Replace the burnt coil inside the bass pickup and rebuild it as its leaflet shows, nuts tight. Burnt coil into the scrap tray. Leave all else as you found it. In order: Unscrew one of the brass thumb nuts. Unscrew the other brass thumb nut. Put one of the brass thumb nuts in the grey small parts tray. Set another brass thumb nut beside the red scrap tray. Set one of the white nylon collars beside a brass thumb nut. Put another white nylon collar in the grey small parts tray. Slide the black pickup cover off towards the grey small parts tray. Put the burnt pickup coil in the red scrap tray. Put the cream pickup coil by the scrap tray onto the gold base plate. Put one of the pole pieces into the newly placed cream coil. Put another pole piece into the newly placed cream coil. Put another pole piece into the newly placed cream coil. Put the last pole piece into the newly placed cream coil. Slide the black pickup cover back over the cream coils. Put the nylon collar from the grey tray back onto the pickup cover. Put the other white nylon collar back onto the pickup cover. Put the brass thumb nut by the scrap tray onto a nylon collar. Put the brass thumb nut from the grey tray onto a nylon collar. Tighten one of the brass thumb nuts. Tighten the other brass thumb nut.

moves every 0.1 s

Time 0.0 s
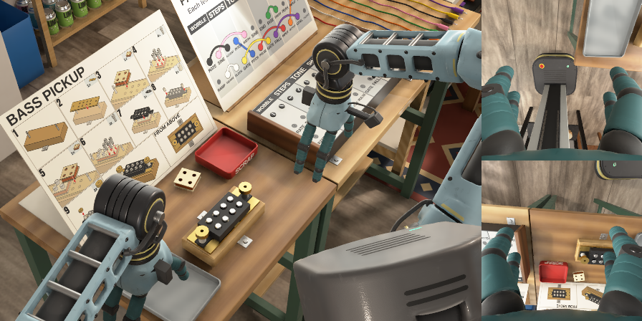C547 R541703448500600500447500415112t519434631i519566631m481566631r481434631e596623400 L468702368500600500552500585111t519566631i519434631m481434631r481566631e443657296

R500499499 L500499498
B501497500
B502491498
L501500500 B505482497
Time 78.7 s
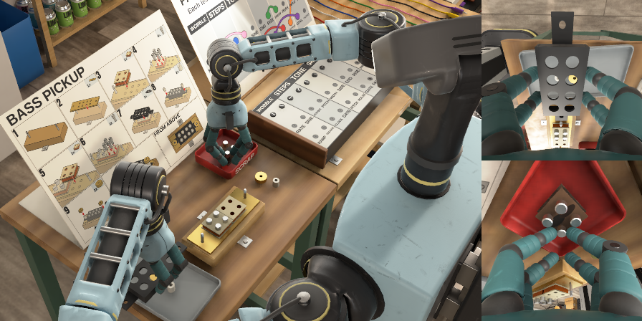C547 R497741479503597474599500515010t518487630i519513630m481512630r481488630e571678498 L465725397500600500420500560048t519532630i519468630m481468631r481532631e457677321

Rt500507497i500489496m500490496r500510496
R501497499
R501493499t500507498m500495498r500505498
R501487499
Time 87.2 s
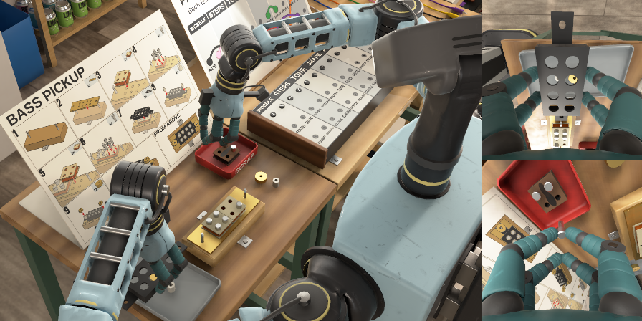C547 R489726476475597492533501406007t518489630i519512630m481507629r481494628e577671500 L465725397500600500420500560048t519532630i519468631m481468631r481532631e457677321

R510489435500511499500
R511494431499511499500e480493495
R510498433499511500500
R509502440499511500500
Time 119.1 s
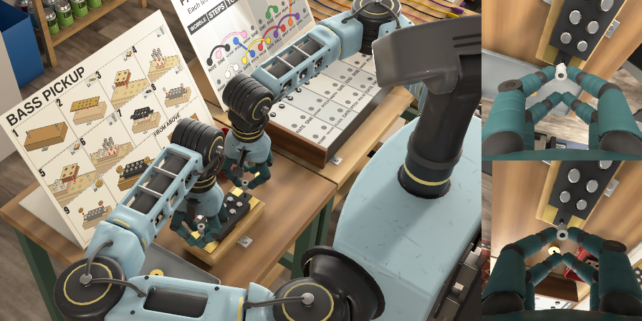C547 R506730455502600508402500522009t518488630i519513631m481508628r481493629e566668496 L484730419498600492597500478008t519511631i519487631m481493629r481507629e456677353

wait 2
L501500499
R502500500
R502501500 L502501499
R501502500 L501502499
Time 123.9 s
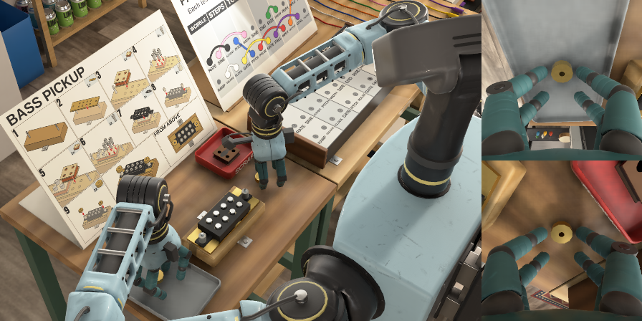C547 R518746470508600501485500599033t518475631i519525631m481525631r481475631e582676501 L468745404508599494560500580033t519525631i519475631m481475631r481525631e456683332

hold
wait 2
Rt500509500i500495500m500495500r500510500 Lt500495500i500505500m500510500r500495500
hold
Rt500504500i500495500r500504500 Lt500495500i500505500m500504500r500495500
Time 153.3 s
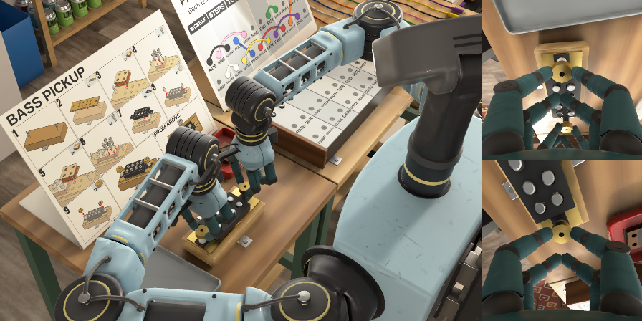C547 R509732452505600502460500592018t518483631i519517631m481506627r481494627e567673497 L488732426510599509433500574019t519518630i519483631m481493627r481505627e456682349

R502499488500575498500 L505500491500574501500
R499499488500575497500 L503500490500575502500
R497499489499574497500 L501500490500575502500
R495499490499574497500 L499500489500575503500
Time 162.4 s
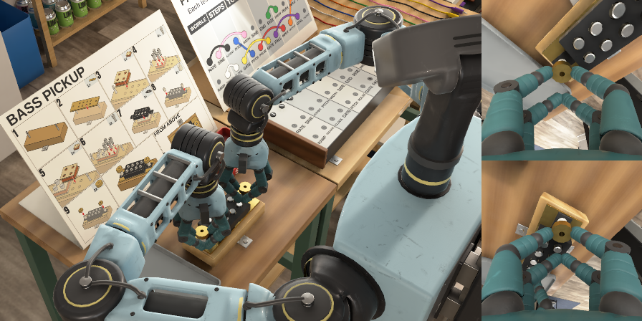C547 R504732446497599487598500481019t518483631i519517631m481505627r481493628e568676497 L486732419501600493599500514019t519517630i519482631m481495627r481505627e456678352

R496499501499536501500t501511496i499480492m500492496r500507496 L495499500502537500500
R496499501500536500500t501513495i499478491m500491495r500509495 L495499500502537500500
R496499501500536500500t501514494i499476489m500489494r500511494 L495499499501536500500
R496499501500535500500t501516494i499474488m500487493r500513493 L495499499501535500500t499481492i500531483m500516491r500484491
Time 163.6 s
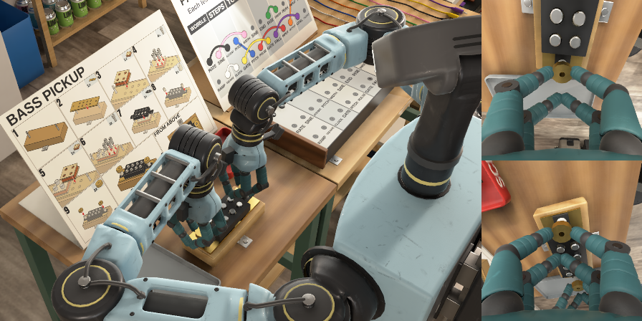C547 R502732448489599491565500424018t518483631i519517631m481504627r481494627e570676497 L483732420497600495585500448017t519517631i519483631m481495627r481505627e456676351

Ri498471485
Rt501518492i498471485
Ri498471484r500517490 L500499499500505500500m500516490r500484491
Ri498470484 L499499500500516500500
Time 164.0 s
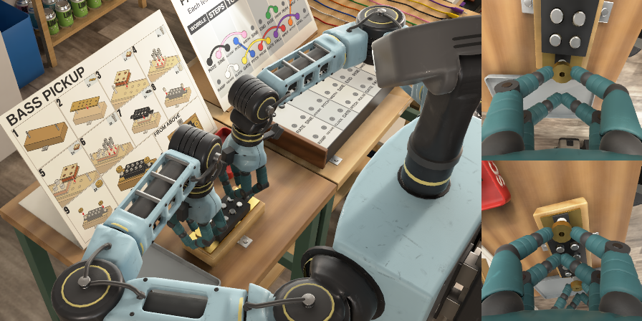C547 R502732447489599490565500424018t518483630i519517631m481504627r481494627e570676497 L483732420497600495584500446017t519517631i519483631m481495627r481505627e456676351

Ri498470484 L497499501500526500500
Rt500519492i498470484 L497499502500533501500
Ri498470484m500483490 L497499502501532501500
Ri498470484 L498499502500526500500
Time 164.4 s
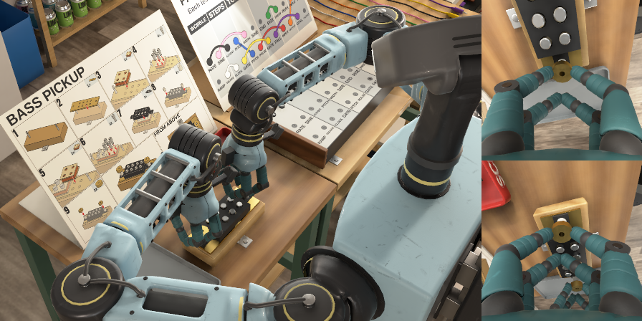C547 R502732448489599491565500424018t518483630i519517631m481504627r481494627e570676497 L481732420495600497560500420017t520517631i519483631m481495627r481505627e456676351

Ri498470484m500484490 L499499502500519500500
R501499499500500500500i498470484 L501499499500499500500
Ri498470484
Ri498470484
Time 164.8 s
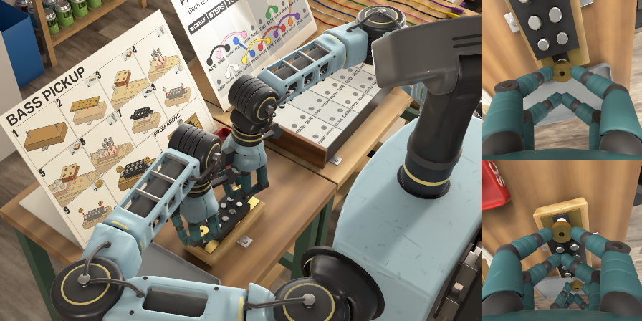C547 R502732448490599490565500424018t518483631i519517631m481504627r481494627e570676498 L481732421495600497558500419017t520517631i519483631m481495627r481505627e456676351

Ri498470484
Ri498470484
Rt501516494i498474488m500486492r500515492 Lt499484494i500527487m500513493r500487493
Rt500507498i499489496m500494497r500506497 Lt500493498i500512496m500506497r500494497
Rt500499500i500501500m500501500r500499500 Lt500501500i500499500m500499500r500501500
Rt500497500i500503500m500503500r500497500 Lt500503500i500497500m500497500r500503500
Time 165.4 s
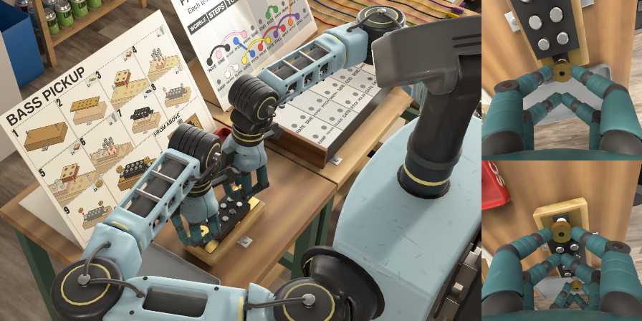C547 R502732447490599490565500424020t517482631i519518631m481505627r481493628e570676498 L481732421495600497559500419019t520518631i519482632m481494627r481506627e456676351

Rt500496500i500505500m500504500r500496500 Lt500505500i500496500m500496500r500504500
R500495499t501486500i500514500m500519502r500482502 L500496499t499514500i500487499m500482502r500518502
R501490499t501474500i500525500m500533504r500469504 L501490499t499525500i500475499m500468504r500532504
R501483499t501480500i500520500m500531503r500471503 L501483499t499519500i500479499m500470503r500530503
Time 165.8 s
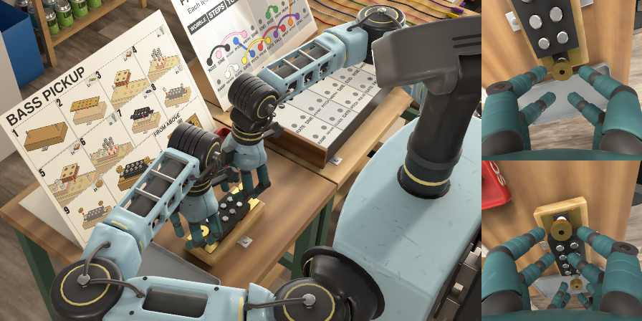C547 R502730447489599490565500424047t518468631i519530631m481521630r481478630e570675498 L481731420495600497559500419045t519532631i519470631m481479630r481521630e456675351

R501477500r500480501 L501477499
R506467501t500498500m500511500r500490500 L500467494i500495500m500489500r500510500
R514458503 L500458486r500505500
R531456508 L500456468
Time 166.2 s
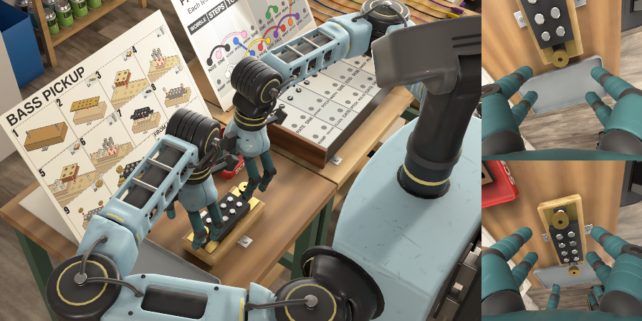C547 R504720448489599490565500424070t518457631i519543631m481542631r481459631e571671498 L481721419495600497558500419069t519543631i519457631m481458631r481541631e455671349

R548461514 L500461449
R558475517r500499500 L500475440
R558490516 L500490440
R542499511 L501500456
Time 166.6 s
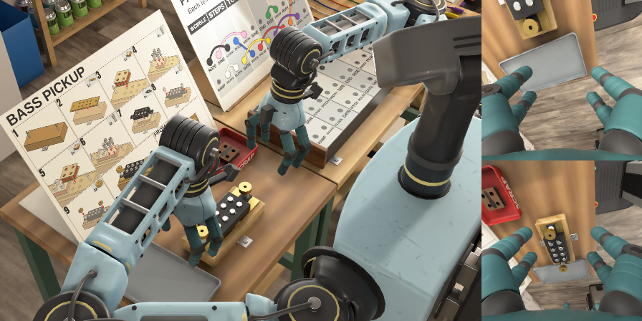C547 R521710453488599491565501424070t518457631i519543631m481542631r481458631e589668502 L481711401495600498558502419069t519543631i519457631m481457631r481542631e455667332

R523502506
hold
hold
hold
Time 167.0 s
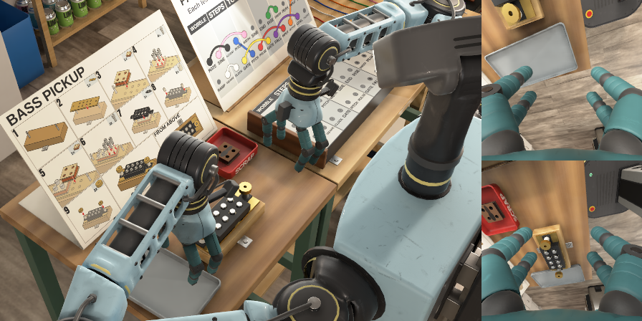C547 R526711455489599490565500424070t518457631i519543631m481542631r481457631e595668502 L481711395495600497558500419069t519543631i519457631m481457631r481542631e456668327

L501499498
hold
hold
hold
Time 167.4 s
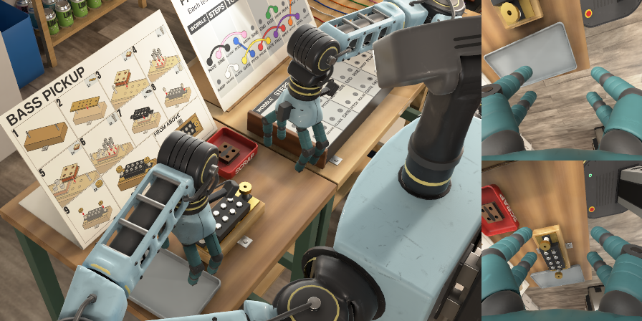C547 R526711455489599490565500424070t518457631i519543631m481542631r481457631e595668502 L481711395495600497558500419069t519543631i519457631m481457631r481542631e456668327

hold
hold
hold
hold
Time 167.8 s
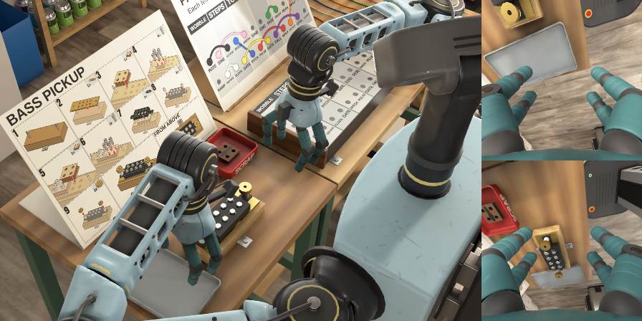C547 R526711455490599490565500424070t518457631i519543631m481542631r481457631e595668502 L481711395495600497558500419069t519543631i519457631m481457631r481542631e456668327

hold
hold
hold
hold
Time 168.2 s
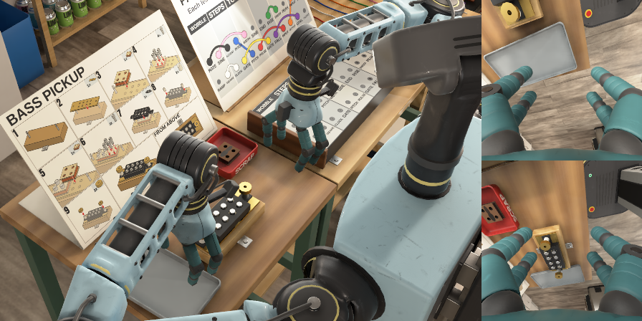C547 R526711455490599490565500424070t518457631i519543631m481542631r481457631e595668502 L481711395495600497558500419069t519543631i519457631m481457631r481542631e456668327

done
